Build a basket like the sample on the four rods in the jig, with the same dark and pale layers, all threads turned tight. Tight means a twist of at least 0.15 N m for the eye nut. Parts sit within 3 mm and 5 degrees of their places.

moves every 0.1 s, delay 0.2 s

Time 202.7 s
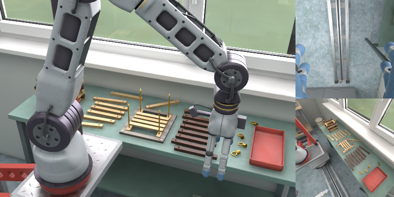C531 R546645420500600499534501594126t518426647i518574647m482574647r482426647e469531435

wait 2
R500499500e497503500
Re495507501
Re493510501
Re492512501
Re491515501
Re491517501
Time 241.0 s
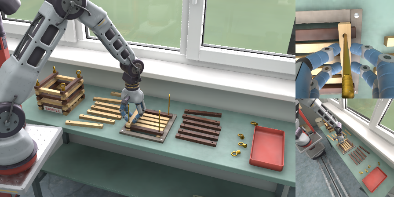C531 R484702550500600500406500535012t519487646i518516646m482516646r482488645e434566516

hold
Rt500499500i500501500m500501500r500499500
hold
Rt500496500i500504500m500504500r500496500
hold
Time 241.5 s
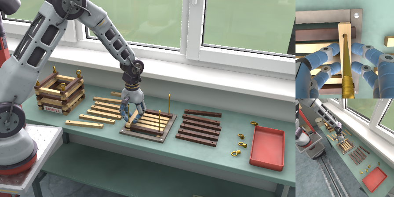C531 R484702550500600500406500535017t519485646i518518646m482518646r482486645e435566516

Rt500496500i500503500m500503500
Ri500501500m500501500r500497501
R500495500t500498500i500499500m500499500
R499487501500501500500r500498501
R492483511500509500500
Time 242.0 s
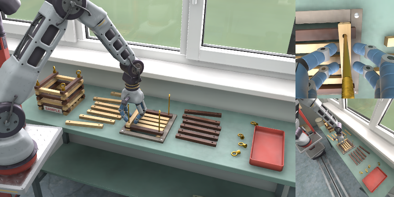C531 R484702550500600500406500535025t519480646i518521646m482522646r482481646e435566516

R481486527500523500500r500499500
R471491541500534500500i500501500r500499500
R466493548500540500500
R465494550500542501500
R465494551500543501500
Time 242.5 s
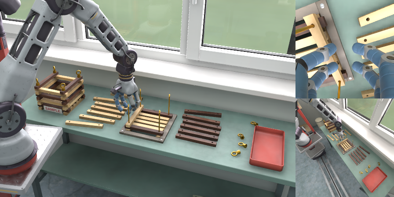C531 R475696561500600500424500565025t519479646i518521646m482521646r482480646e428564519

R464495551501543501500
R464494551501543500500
R465496549501542501500
R467500546500539501500
R475507536500531501500
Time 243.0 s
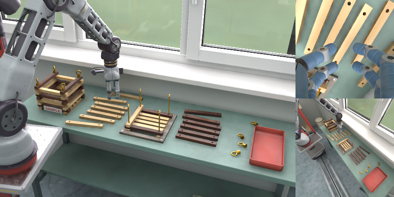C531 R458693587501600500488500599026t519479646i518521646m482521646r482479646e418565531

R486514520500518500500
R495515507501507500500
R499509501
hold
hold
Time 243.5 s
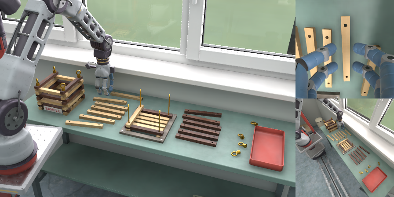C531 R449697600500600500525500597026t519479646i518521646m482521646r482479646e414570540

R501509502
R502519504
R502522504
R501517502
R501513501
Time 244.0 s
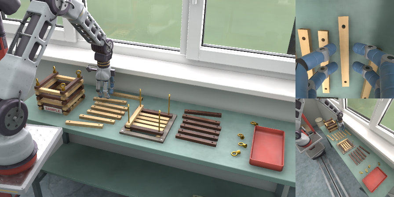C531 R449703601500600500524500597026t519479646i518521646m482521646r482479646e416572542

R500511500
R501509500
R500507501
hold
R500501501
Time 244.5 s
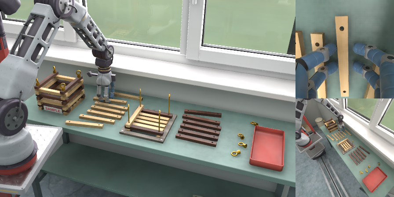C531 R450709601500600500524500597026t519479646i518521646m482521646r482479646e418576546

hold
hold
hold
Rt500503500i500498500m500497500r500503500
Rt500505500i500496500m500496500r500505500
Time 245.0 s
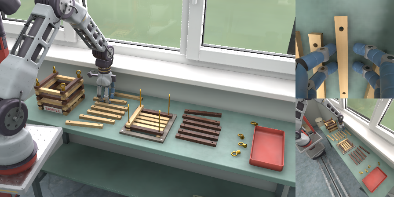C531 R450709601500600500524500597026t519479646i518521646m482521646r482479646e418577546

hold
Rt500504500i500496500m500496500r500505500
Ri500496500m500496500
hold
Rt500511496i500486495m500485494r500516494
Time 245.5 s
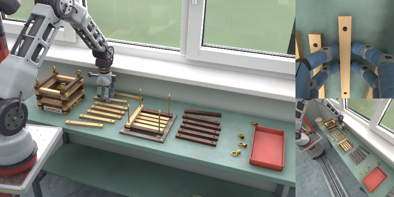C531 R450709601500600500524500597017t519485647i518517646m482517646r482484647e418577546

Rt500520490i500473486m500472485r500529484
R500499500t500521489i500471485m500471484r500531483
R500498500t500516492i500477488m500476488r500525487
R500493499t500514493i500479490m500479490r500522489
R499486498t500513494i500480491m500480491r500521490
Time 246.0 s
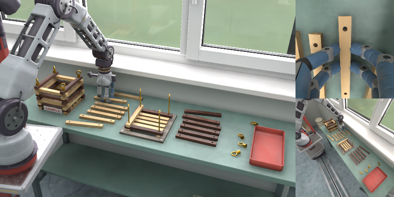C531 R450709601500600500524500597012t519487646i518515646m482514646r482487646e418577546

R498472496i500481491r500520490
R498457494
R499443493500499500500r500520491
R502437494500498500500
R511441489499492500500
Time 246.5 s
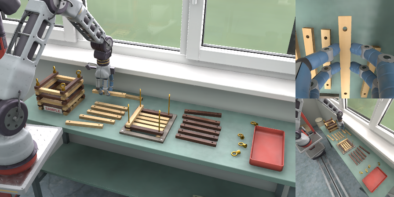C531 R449695599500600500524500597012t519487646i518515645m482515646r482486646e415570541

R525452477499483500500
R538469466500475501500
R546486458500470500500
R549498456500467500500
R550501455499466499500
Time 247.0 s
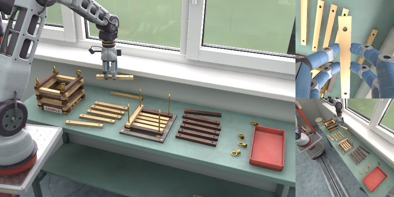C531 R460672588500600501498499600012t519487646i518515645m482515646r482486646e412559525

R550502455499466499500
R550502455500467499500
R550501455500467499500
R549501455500466499500
R548501455499466499500
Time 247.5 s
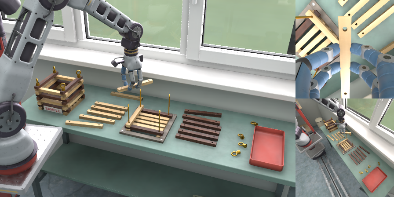C531 R485672565500600501443499582012t519487646i518515645m482515646r482486646e422559516

R547502456499468499500
R541501463500473499500
R530501472500479499500
R518501484499487499500
R508500493
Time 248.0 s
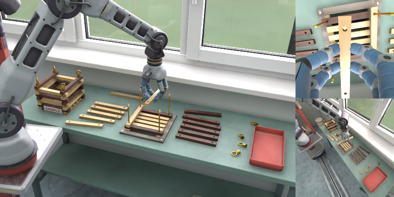C531 R508673544500600501409499542012t519487646i518515645m482515646r482486646e434563508

R502500499500499500500
R499500500500500500500
hold
R501500500
R508501499500499500500
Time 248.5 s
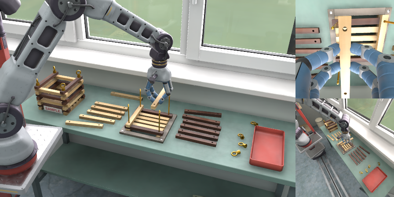C531 R511673541500600500406500534012t519487646i518515645m482515646r482486646e437564506

R513502497500498500500
R514503497
R510503498
R505505499
R501505499
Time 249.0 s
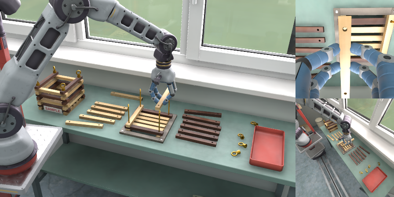C531 R515674540500600500405500533012t519487646i518515645m482515646r482486646e439566506

R500507500
R500508500
R500506500
hold
hold
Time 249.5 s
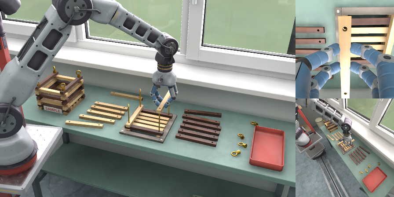C531 R516677540500600500405500533012t519487646i518515645m482515646r482486646e441567507

hold
R500510500
R500521500
R500535500
R500540500
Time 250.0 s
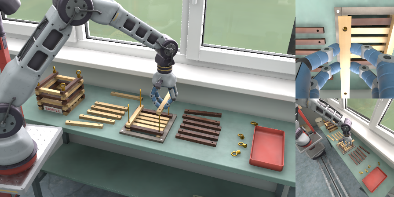C531 R516680540500600500405500533012t519487646i518515645m482515646r482486646e442568507

R500543500
R500538500
R500530500
R500519500
R500509500
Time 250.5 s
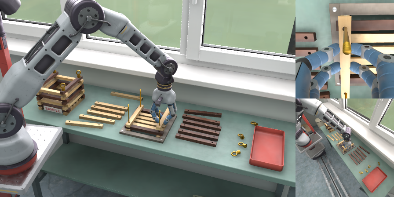C531 R516699540500600500405500533012t519487646i518515645m482515646r482486646e449576510

hold
hold
Rt500495500i500501499m500501499r500499499
Rt500489500i500512501m500513501r500490500
Rt500485499i500518504m500519504r500491499
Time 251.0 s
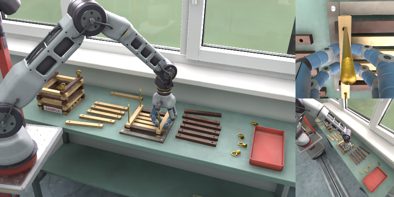C531 R516702540500600500405500533012t519487646i518515645m482515646r482486646e451578511

Rt500491499i500518503m500519503r500490499
Rt500501500i500519502m500519502r500498500
Rt500506501i500519500m500519500r500502501
Rt500506502i500519500m500519500
Ri500518499m500518499r500503501
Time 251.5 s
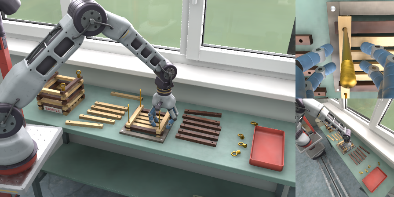C531 R516703540500600500405500533046t519476645i518537649m482538649r482476645e451578511

Ri500513499m500514499
Ri500510499m500512499
Ri500508500m500509499r500501500
Ri500507500m500508499
Ri500506500m500507499
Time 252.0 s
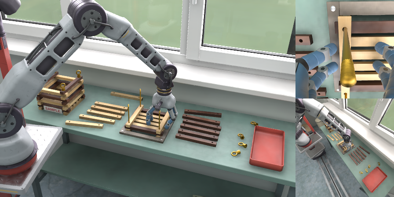C531 R516703540500600500405500533063t519480647i518560648m482561648r482480646e451578511

R500495500i500507499m500507499
R500486500i500507499m500505499
R500471500
R500456500
R496445504500503500500m500501500
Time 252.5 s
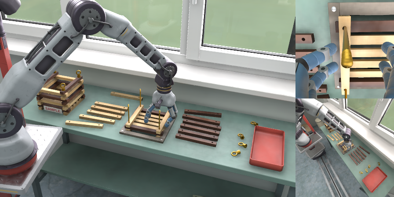C531 R516699540500600500405500533074t519480647i518571647m482571647r482480646e450577511

R488442510500508500500
R477451521500517500500
R465467531500526501500
R457486539500533501500
R452499541500536501500
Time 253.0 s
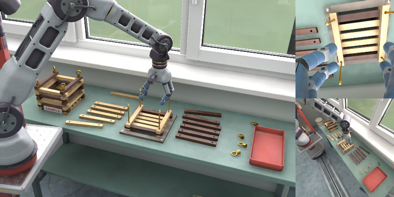C531 R510674546501600500412501548076t519480647i518572647m482572647r482480646e438565508

R452509541500537501500
R453516540500538501500
R455522539500538501500
R457528538500537501500
R458532537501537501500
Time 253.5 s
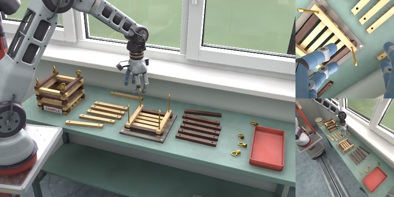C531 R486676566500600499458501591076t519480647i518572647m482572647r482480646e426561516

R458533536501537500500
R462532537500535500500
R468531539500531501500
R480524536501523501500
R493515529501512500500
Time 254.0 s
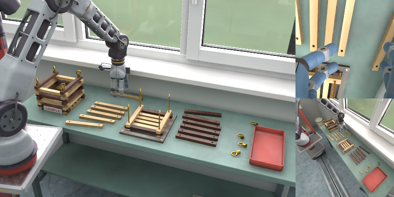C531 R466692585500600499519501598076t519480647i518572647m482572647r482480646e422566529

R502508519501504500500
R502503509
R501500502
hold
hold
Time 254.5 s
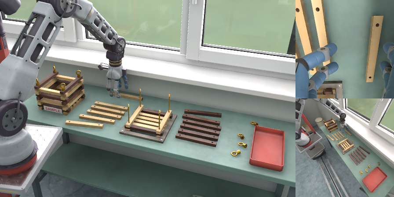C531 R463698596500600500534500594076t519480647i518572647m482572647r482480646e422573539

R503510505502500499500
R505519510503500498500
R505522510
R503516506
R502514502
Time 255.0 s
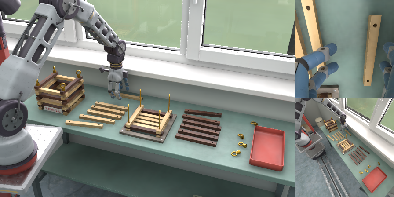C531 R464702599501600502534497594076t519480647i518572647m482572647r482480646e423575541

R500512501
R500509500
R500506500
hold
R500502500
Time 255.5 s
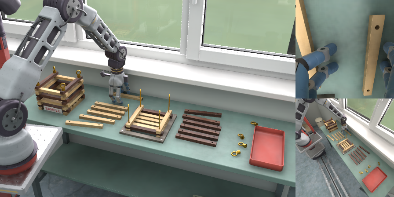C531 R465708600501600503534497594076t519480647i518572647m482572647r482480646e425579544

hold
hold
Ri500498499m500498499
Ri500490502m500490502
Ri500480505m500480505
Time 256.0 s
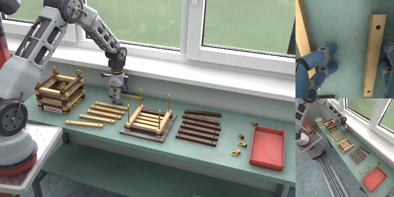C531 R465709600501600503534497594076t519480647i518572647m482572647r482480646e426579544

Ri500480504m500480504
Ri500480503m500480503
Rt500500499i500480501m500480501
Ri500480500m500480500
Ri500480499m500480499
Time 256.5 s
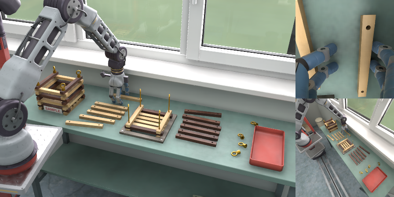C531 R465709600501600503534497594054t519480647i518551651m482551651r482480646e426579544

Ri500481498m500481498
Rt500500501i500481497m500481497
Ri500481496m500481496
Ri500482495m500482495
Ri500497497m500496497
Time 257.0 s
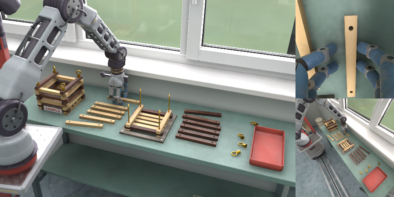C531 R465709600502600503534496594028t519480646i518525649m482525649r482480646e425579544

Ri500503499m500502499
Rt500499500i500509501
Ri500504501m500503501
Rt500503500i500497501m500498501r500503500
Rt500505500i500496500m500497500r500504500
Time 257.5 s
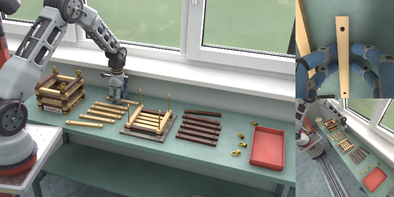C531 R465709600501600503534497594023t519481646i518520646m482518646r482480646e426579544

R500500500i500495500m500496500r500504500
R500499500t500504499i500494498m500494498r500505499
R499494499t500515493i500477490m500477490r500522490
R498486496t500524487i500465480m500465480r500534480
R497474492t500522488i500468482m500469482r500532482
